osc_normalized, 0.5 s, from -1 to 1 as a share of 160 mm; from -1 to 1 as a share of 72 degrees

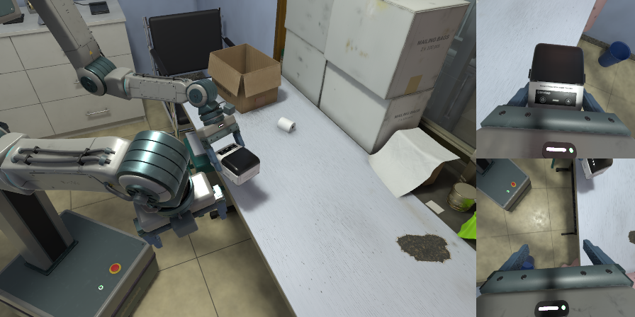R 727 -127 300, -4 29 -95, 70 69 18, 110. L 647 234 131, 51 -24 -82, -43 -90 0, 88. Camera 933 -411 762, -28 69 -66, 93 38 0

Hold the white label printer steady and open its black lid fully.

[-0.065, 0.247, -0.056, 0.085, 0.099, -0.218, -1.00, 0.102, -0.380, 0.138, 0.000, 0.000, -0.293, -0.41]
